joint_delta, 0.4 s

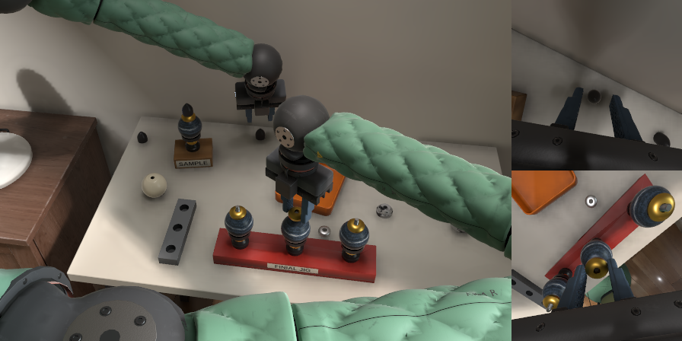R joints 85 69 -94 133 -98 84 -91, 554 -306 153, 0 0 -100, -41 -91 0, 31. L joints 100 2 -125 77 86 -61 100, 890 -138 69, 32 12 -94, 36 -93 0, 39. Torso joints 714. Base. Camera -78 -430 913, 67 21 -71, 28 -96 -2

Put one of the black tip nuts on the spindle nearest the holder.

R490499496497489493500490 L482496496490487507505500
